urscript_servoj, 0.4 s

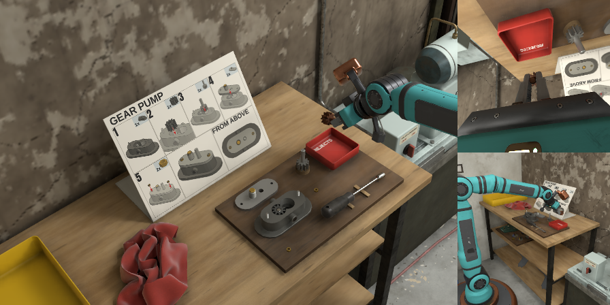R joints 24 -6 111 6 35 -8, 679 -261 138, 61 -21 -77, 33 95 0, 11. Camera 241 895 1190, 42 -60 -69, -85 -52 -7
servoj([0.4180, -0.1004, 1.9444, 0.1006, 0.6035, -0.1474])
rq_move(229)

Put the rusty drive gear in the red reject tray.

servoj([0.4138, -0.0727, 2.0360, 0.1050, 0.4841, -0.1478])
rq_move(255)
